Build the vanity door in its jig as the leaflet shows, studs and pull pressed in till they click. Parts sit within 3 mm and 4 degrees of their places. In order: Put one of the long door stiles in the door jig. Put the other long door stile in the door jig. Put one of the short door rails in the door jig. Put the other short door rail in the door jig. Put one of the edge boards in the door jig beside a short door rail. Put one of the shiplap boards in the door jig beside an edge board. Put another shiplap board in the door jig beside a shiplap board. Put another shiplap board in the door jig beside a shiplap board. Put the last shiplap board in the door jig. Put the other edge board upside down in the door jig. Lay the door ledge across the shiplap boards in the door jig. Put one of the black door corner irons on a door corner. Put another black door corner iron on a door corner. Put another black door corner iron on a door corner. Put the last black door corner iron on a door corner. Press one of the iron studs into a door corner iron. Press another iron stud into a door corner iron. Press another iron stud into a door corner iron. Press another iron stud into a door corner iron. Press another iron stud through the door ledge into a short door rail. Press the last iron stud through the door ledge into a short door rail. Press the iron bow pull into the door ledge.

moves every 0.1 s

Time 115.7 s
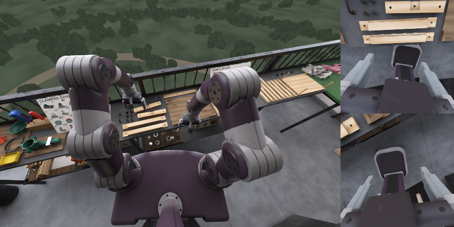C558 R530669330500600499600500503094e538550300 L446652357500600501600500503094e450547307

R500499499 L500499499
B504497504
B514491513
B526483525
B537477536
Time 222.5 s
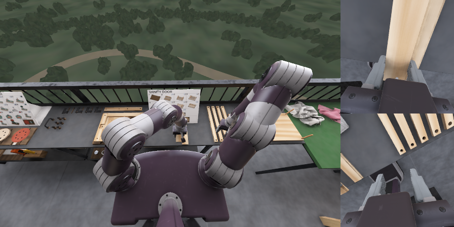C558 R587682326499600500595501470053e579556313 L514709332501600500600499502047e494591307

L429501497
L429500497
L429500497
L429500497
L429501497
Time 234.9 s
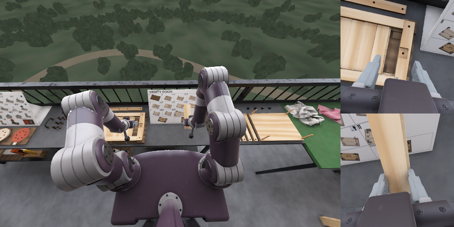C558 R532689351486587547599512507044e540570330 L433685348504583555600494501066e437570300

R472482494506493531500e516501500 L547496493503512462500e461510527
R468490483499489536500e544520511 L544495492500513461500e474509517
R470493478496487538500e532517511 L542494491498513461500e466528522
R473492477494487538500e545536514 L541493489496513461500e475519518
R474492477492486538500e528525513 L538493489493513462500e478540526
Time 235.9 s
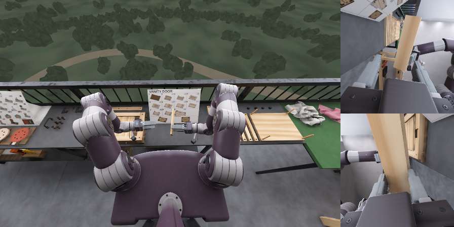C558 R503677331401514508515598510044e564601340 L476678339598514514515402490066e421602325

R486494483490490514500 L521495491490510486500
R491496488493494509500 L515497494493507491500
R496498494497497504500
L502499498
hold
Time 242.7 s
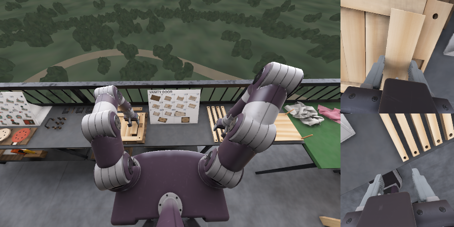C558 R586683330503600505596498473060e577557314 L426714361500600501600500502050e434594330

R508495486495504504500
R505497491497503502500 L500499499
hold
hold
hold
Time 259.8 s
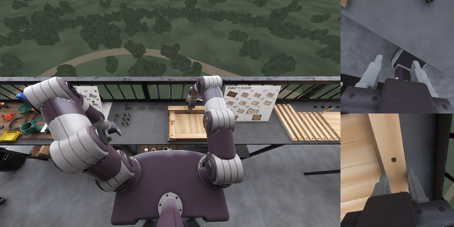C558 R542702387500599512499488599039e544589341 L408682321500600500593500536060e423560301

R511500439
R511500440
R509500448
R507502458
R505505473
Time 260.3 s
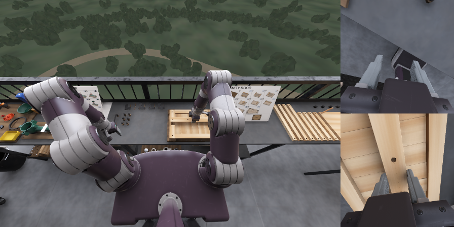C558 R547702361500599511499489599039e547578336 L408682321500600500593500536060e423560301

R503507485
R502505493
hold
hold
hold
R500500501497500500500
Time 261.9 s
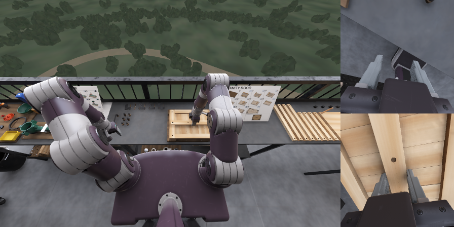C558 R547707358499600496499504600039e547584338 L408682321500600500593500536060e423560301

R500500502501500499500
R500501501506500499500
R500503499511500500500
R500504498510500500500
R501505498506500500500
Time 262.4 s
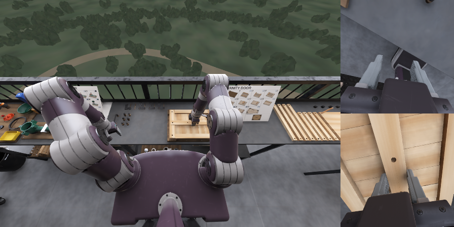C558 R547709359500600508499492600039e547584338 L408682321500600500593500536060e423560301

Re500502509
R501501499501500500500
hold
hold
R501501499500500500511
hold
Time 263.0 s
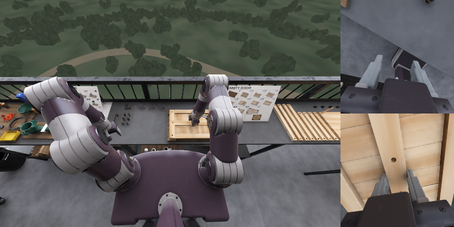C558 R547710359500600510499490600048e547585338 L408682321500600500593500536060e423560301

hold
hold
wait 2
R501493499 L503501507500501500478
R501483499 L505503517501501500500
R506470496500502500500 L509505532502503501500
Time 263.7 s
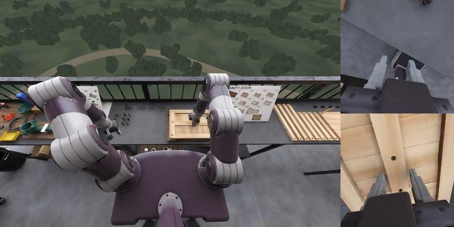C558 R547707359500600510499490599050e547581336 L409683325500600500594500535038e424561303

R512463490500507501500 L512507544503504502500
R521466483499521502500 L515510556505506502500
R529474477498534503500 L517511564507508501500
R531479476497539503500 L518511567508509501500
R530482476497541503500 L518512568508510501500
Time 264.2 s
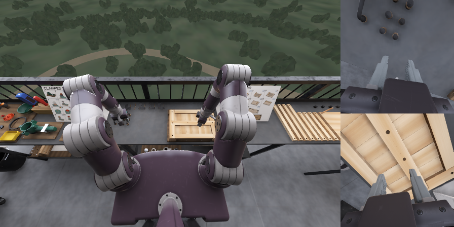C558 R558690350501600508543493590050e556566328 L416688356498600508597500524038e431571318

R527484477498541503500 L517512567508510501500
R526484477498542503500 L518511568509510501500
R525484478498541502500e518486483 L518511567509509501500
R526485478497540502500e516487482 L517511565508508500500e507521513
R527484477497541502500e510494490 L516510560506507500500e509541521
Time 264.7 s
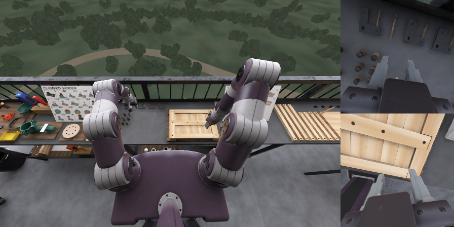C558 R572681339501600504594498535050e566556318 L425694392498598521600500507038e437588333

R528482476498540502500e518485480 L514508551505506500500
R528482476498536502500e517486477 L510506536504504500500
R526483478498531501500e514489479 L506503522503502500500
R520486482498522500500e510491484 L502500511
R514491487499513500500e507495490
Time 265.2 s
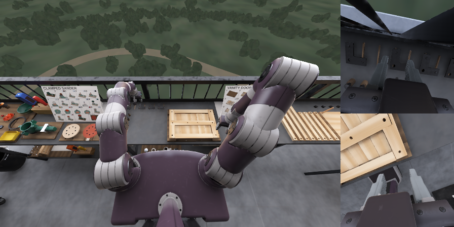C558 R585673328500600501597501475050e573549307 L430698409500597525600500501038e440604338

R508495493499507500500e504498495
Re501500499
hold
hold
hold
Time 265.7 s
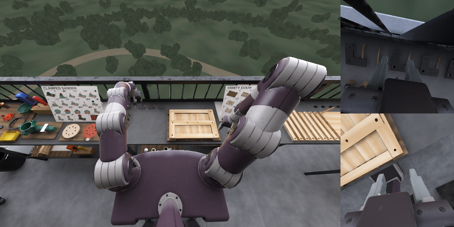C558 R588671326500600500595500469050e574548305 L430698410500597526600500501038e440604338

hold
hold
L499498500
hold
L499499499
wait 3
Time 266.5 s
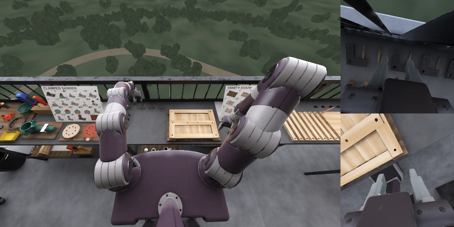C558 R587671326500600500595500469050e574548306 L430698410500597526600500501038e440604338

L500505499
L500511499
L499520499
L499525500501500500500
L499523499
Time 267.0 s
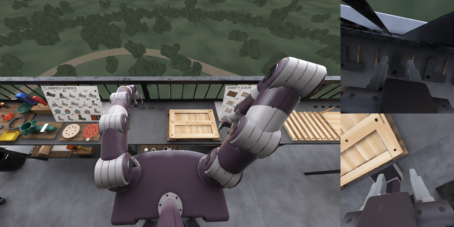C558 R587671326500600500595500469050e574548305 L430707410500597526600500500038e440612338

L500518499
L500514499
L500511499
L500505499
hold
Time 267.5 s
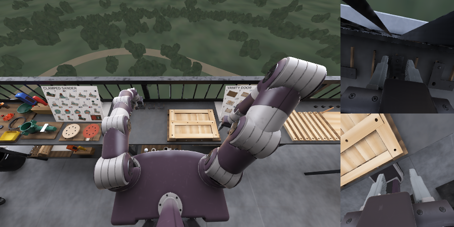C558 R587671326500600500595500469050e574548305 L430713410500597526600500501038e440619338

hold
hold
L500499498500500500462
hold
hold
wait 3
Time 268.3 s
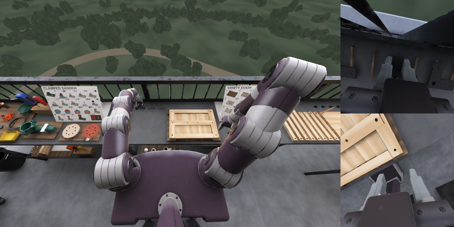C558 R587671326500600500595500469050e574548305 L430713410500597526600500501023e440619338

L499492499
L500483499
L506470498500501500500
L515464495500503500500
L535473489499514500500
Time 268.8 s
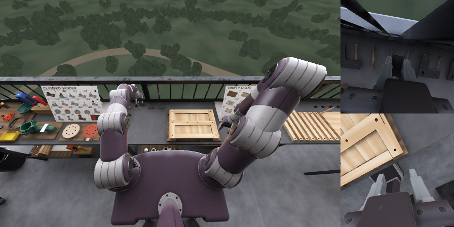C558 R588671326500600500595500469050e574548305 L435701409501596527600501496023e441607338

L554487484497526500500
L563495482497533500500
L564498482498537500500
L562500482499539500500
L559500481499539499500
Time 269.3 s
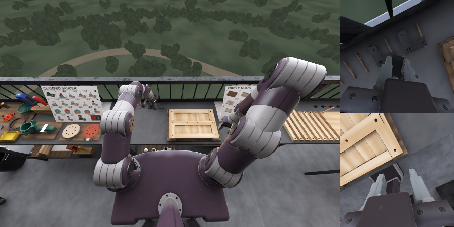C558 R587672326500600500595500469050e574548306 L468700400514597518577501436023e455599337

L560499481500541499500
L561499481500540499500
L562500481500538498500
L562500481500536497500
L556499483500530497500
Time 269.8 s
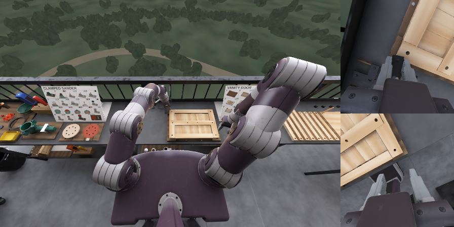C558 R587672326500600500595500469050e574548306 L500700390524597505518501402023e471601335

L546500485500522498500
L531504489500513498500
L516507494500506499500
L506505497500502499500
L501501499
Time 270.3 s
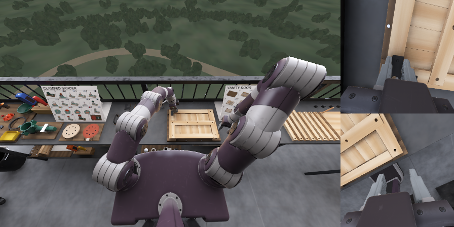C558 R587672326500600500595500469050e574548305 L512702387526597500501500400023e478606334

hold
hold
L499503499
L498507499
L498507499501500500500
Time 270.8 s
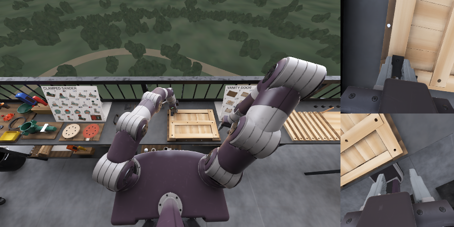C558 R587672326500600500595500469050e574548306 L512705387526597500501500400023e478608334

L499504499
L499501498
L499500498500500500511
hold
hold
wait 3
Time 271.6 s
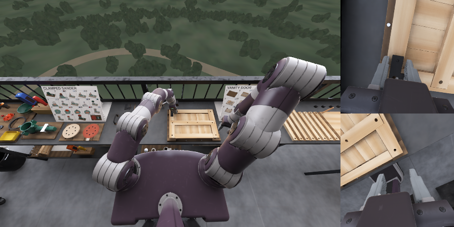C558 R587672326500600500595500469050e574548306 L512706387526597501501501400034e478609334

R495501505500502500488 L499491499
R491504513500504500500 L497482498
R485509524501508500500 L488475492499497500500
R479513533501514500500 L475472484499492501500
R473516543501521500500 L460476475498485502500
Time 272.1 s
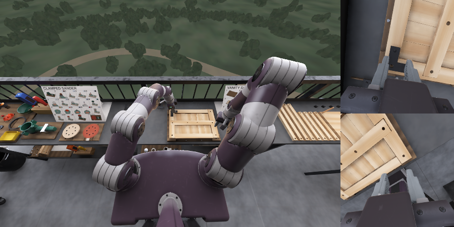C558 R581676336500600500590500457038e570553313 L507696384525597502506501400034e475596332

R470518549501526501500 L448482467496479503500
R468519551501530501500 L443485464494474504500
R468520553501533501500 L442486463494470504500
R468520553501534501500 L442487463494468504500
R468521553501534501500 L441486462494465504500
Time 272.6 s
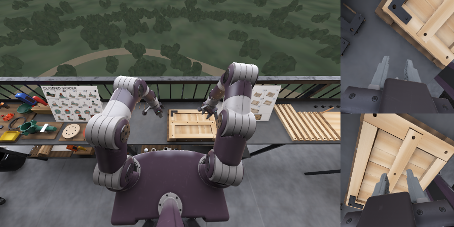C558 R566687364500600499553499415038e559569331 L478688365518598506554495416034e461574323

R468520553502532501500 L441486462494463504500
R469520552502529501500 L441487462494462504500
R472518546502523501500 L441487462494463504500
R477515538501517501500 L441487462494463505500
R484509527501511500500 L442486462494464505500
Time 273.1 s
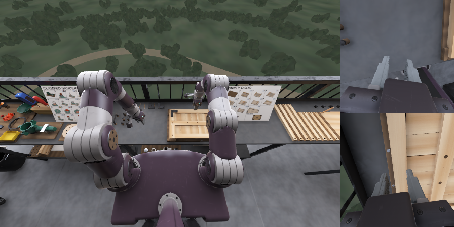C558 R551698390500600499508499400038e550590342 L446681345509599506595493471034e446561312

R490505517502506500500 L443486462495466504500
R495502508 L443487462496468504500
L444487462496471504500
L449488466496477503500
L457490472497483502500
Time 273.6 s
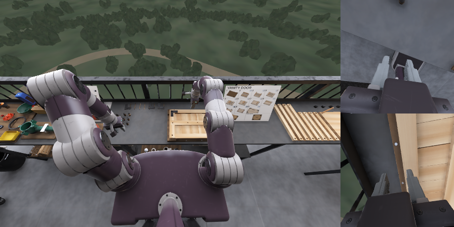C558 R548699395500600500502500400038e548595343 L417674326502600503597497526034e430553300

L469493479498488502500
L480495486498493502500
L491497493
L497498498499499501500
L500499499
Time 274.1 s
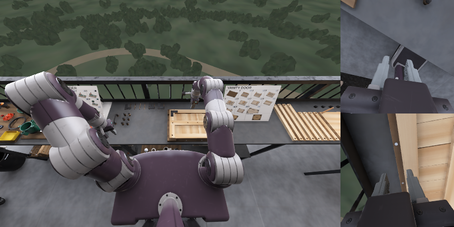C558 R548699395500600500502500400038e548595343 L407671320500600500593499537034e426552295

hold
hold
L500499499
B500501500
B501507500
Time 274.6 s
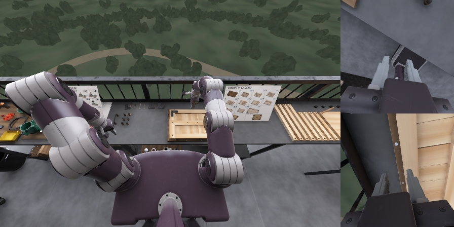C558 R548699395500600500502500400038e548595343 L407671320500600500593500537034e426552296

B502518499
B503530499
B504541498
B506550498
B506557498
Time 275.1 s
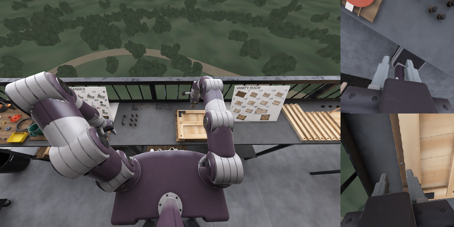C558 R547699395500600500502500400038e550595343 L406671320500600500593500538034e429552296

B507562498
B507563498
B507562498
B506558497
B505551498
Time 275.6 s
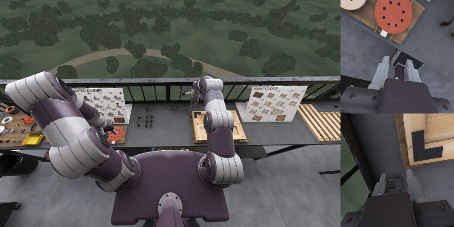C558 R549699395500600500502500400038e552595343 L407672320500600500593500538034e430552295

B505542499
B504532499
B502520499
hold
hold
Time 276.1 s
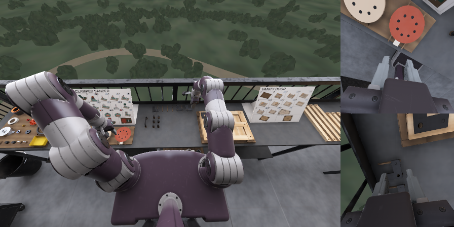C558 R549699395500600500502500400038e550595343 L408672320500600500593500537034e428552295

hold
hold
hold
hold
hold
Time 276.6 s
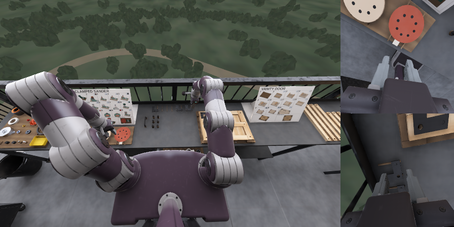C558 R548699395500600500502500400038e548595343 L407672320500600500593500538034e427552295

hold
R501500499
R500505499
R499511500
R499520501500499500500
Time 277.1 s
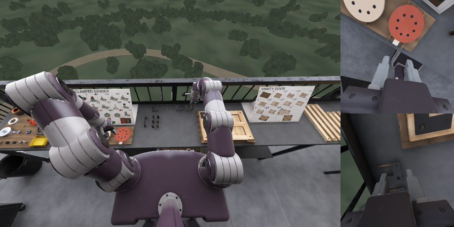C558 R548703395500600500502500400038e548597343 L407672320500600500593500538034e426552296

R499526501
R499525500
R499520500500500500500
R500515500
R500511499
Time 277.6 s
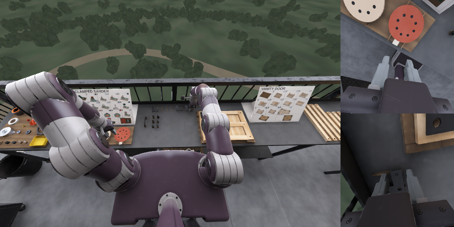C558 R547715396500600499503499400038e547610344 L407672320500600500593500538034e426552295

R500505499
hold
hold
R501500499500500500462
hold
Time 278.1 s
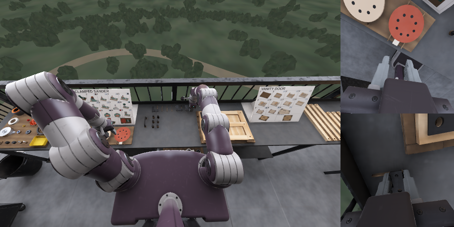C558 R547715396500600500503500400025e547611345 L407672320500600500593500538034e426552296

hold
hold
hold
hold
hold
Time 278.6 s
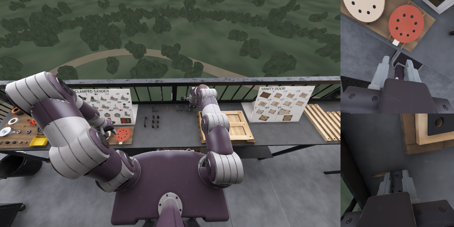C558 R547715396500600500503500400023e547611344 L407672320500600500593500538034e426552296

R500492499
R501482498
R508469495500499500500
R517461490500496500500
R535468481500488500500
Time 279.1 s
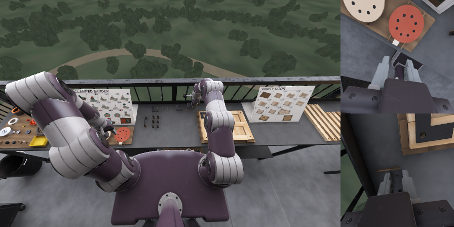C558 R552702393500600501509501400023e550598343 L407672320500600500593500538034e426552295

R552481471499479500500
R561488467499473500500
R563490466499470499500
R561492466499471499500
R561492466499472499500
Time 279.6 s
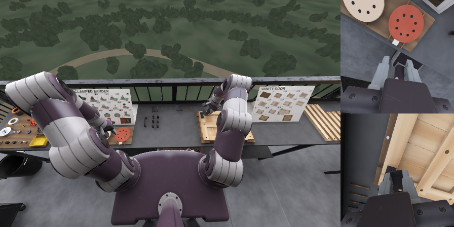C558 R584697376499600500556501417023e569584336 L407671320500600500593500538034e426552296

R561494465500475499500
R562496465500479499500
R562500466499480499500
R563502466499477499500
R562505466500474498500
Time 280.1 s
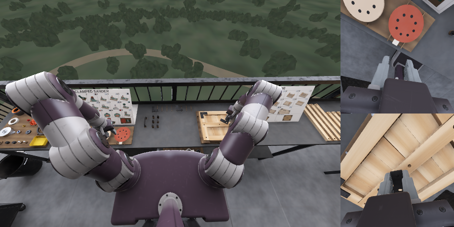C558 R617697358499600500586501449023e590583325 L407671320500600500593500538034e426552296

R560507466500471498500
R561507466500470498500
R560507466499472499500
R554507470499477499500
R545507474500482499500
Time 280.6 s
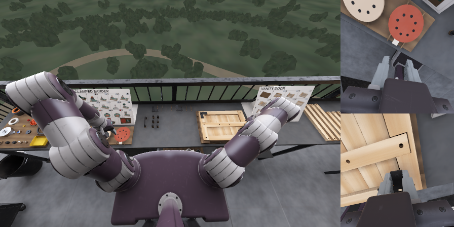C558 R648701342498600500600501496023e608593313 L407671320500600500593500538034e425552296

R530508482500489498500
R516509490
R507505496500499499500
hold
hold
hold
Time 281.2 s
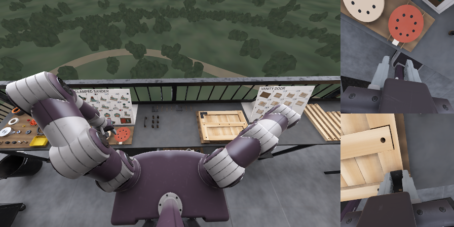C558 R654705338500600500600500503023e612600309 L407671320500600500593500537034e425552296

hold
hold
R498498499
hold
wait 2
R496502499
